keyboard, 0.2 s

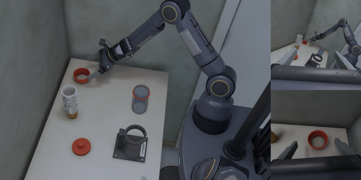R -139 1082 1002, -78 62 -6, -7 1 100, 110. L 27 853 335, -16 7 98, 94 -28 18, 110. Base. Camera 1968, 5 78 63, 100 -7 0

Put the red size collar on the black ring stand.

R> a2 f8 w5
